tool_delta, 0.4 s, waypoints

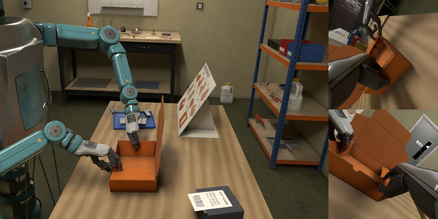R -170 587 873, 32 94 9, 95 -32 -5, 3, tips 18 47 120, 14 88 126, 6 43 75. L -91 613 1084, 26 96 -6, -8 8 99, 1, tips 14 -37 124, 16 -60 125, 7 -46 59. Base. Camera 657, 1 38 93, 100 -4 0

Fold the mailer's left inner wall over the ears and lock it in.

R500500502501501501497t500501500i501496500m500500500 L499500498509501500502t500502500i500499500m500500501 B500500500
